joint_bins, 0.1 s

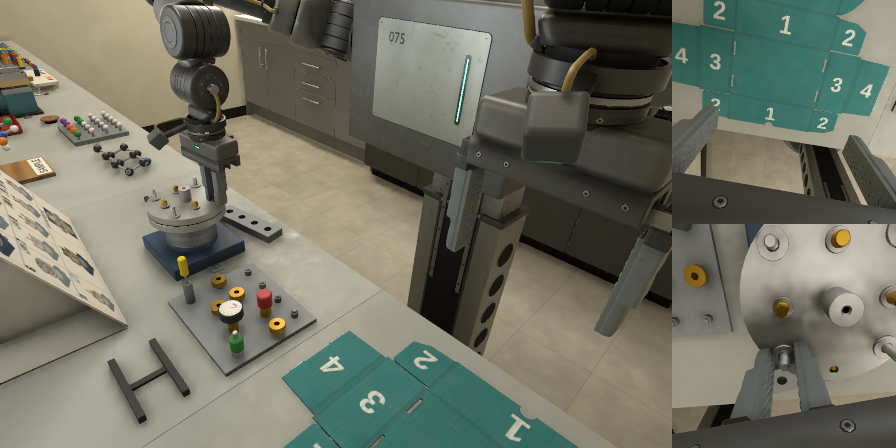R joints 112 35 -117 132 -68 4 -6, 405 -239 128, 0 0 -100, 17 -99 0, 19. L joints -26 139 40 121 -67 37 157, 424 345 323, 0 0 -100, 0 -100 0, 110. Torso joints 753. Base. Camera 697 438 517, -56 -63 -53, -76 65 3

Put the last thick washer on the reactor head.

128 128 128 128 128 128 128 80 128 128 128 128 128 128 128 255 128 128 128 128
